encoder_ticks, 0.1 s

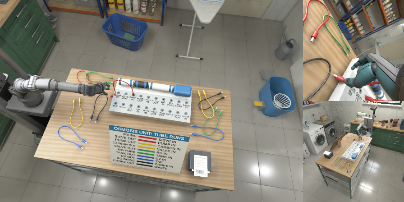R joints 11 48 19 48 24 72 -98, 626 78 82, 25 -1 -97, 4 100 0, 18, tips 12 18 105, 13 61 105, 5 36 62. Torso joints 467. Base. Camera 986 -508 1191, -5 45 -89, 99 14 2
2178,2597,2264,2593,2317,2866,935,18,12,18,105,13,61,105,5,36,62,467,0,0,2048

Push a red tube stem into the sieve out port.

2168,2600,2256,2589,2307,2864,947,18,12,17,104,13,61,105,5,36,62,467,0,0,2048
